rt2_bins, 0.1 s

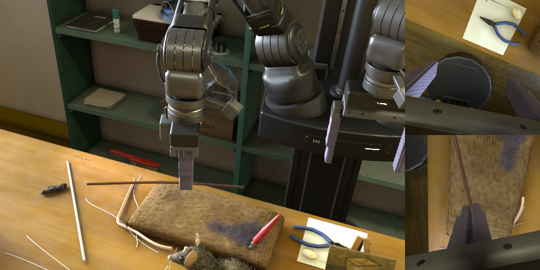R 526 -337 982, 0 0 -100, 99 16 0, 4. L 462 -22 1041, 0 0 -100, 0 -100 0, 110. Camera 1168 -187 1526, -82 -15 -56, -20 98 3

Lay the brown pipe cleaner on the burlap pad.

0 128 140 128 128 128 114 254 128 128 128 128 128 128 0
